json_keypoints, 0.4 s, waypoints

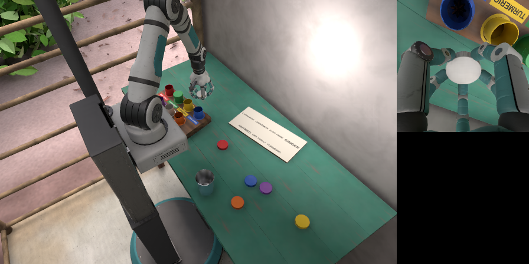R 446 293 131, 1 0 -100, 33 94 0, 49, tips 0 -32 146, 31 -10 146, 19 27 146, -19 27 146, -30 -10 146. Base. Camera -66 -694 1123, 28 59 -76, 86 -51 -9
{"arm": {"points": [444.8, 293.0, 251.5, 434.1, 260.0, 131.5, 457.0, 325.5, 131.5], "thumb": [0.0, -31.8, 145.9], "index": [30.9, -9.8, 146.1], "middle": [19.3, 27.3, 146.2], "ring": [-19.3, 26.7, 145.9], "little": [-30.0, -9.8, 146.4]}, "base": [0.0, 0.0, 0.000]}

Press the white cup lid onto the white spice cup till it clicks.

{"arm": {"points": [310.5, 340.4, 250.9, 301.7, 314.6, 131.0, 319.6, 366.1, 130.9], "thumb": [0.0, -16.1, 138.7], "index": [8.9, -2.8, 136.1], "middle": [6.0, 7.8, 135.6], "ring": [-6.7, 9.4, 135.6], "little": [-7.0, -2.1, 135.0]}, "base": [0.1, -0.1, 0.000]}
